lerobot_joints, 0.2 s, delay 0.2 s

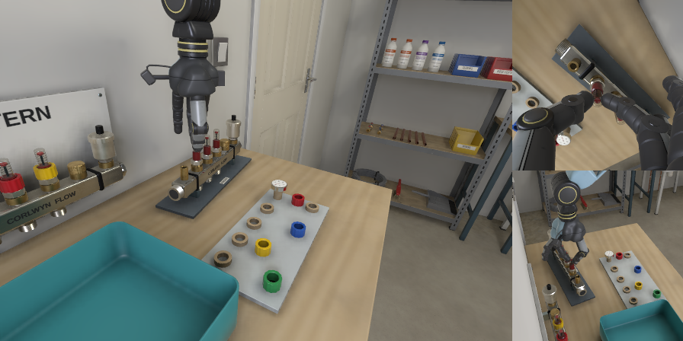R joints 7 48 9 83 -9 50 38, 835 -21 148, 0 -1 -100, 84 -55 0, 9, tips 0 -18 175, 30 94 176, 0 15 178, -30 94 176. Torso joints 623. Camera 383 385 378, 50 -74 -45, -80 -59 7
{"j1.pos": 7.3, "j2.pos": 47.5, "j3.pos": 9.1, "j4.pos": 83.1, "j5.pos": -9.2, "j6.pos": 50.0, "j7.pos": 38.0, "grip.pos": 6, "thumb_x.pos": 0.0, "thumb_y.pos": -17.5, "thumb_z.pos": 175.4, "index_x.pos": 30.3, "index_y.pos": 94.1, "index_z.pos": 176.4, "middle_x.pos": 0.0, "middle_y.pos": 14.8, "middle_z.pos": 177.7, "ring_x.pos": -30.3, "ring_y.pos": 94.3, "ring_z.pos": 176.2, "t1.pos": 622.9}

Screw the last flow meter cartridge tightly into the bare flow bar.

{"j1.pos": 7.2, "j2.pos": 47.5, "j3.pos": 9.0, "j4.pos": 83.1, "j5.pos": -9.0, "j6.pos": 50.0, "j7.pos": 38.5, "grip.pos": 8, "thumb_x.pos": 0.0, "thumb_y.pos": -18.6, "thumb_z.pos": 175.4, "index_x.pos": 30.3, "index_y.pos": 94.0, "index_z.pos": 176.4, "middle_x.pos": 0.0, "middle_y.pos": 15.9, "middle_z.pos": 177.7, "ring_x.pos": -30.3, "ring_y.pos": 94.2, "ring_z.pos": 176.3, "t1.pos": 622.8}
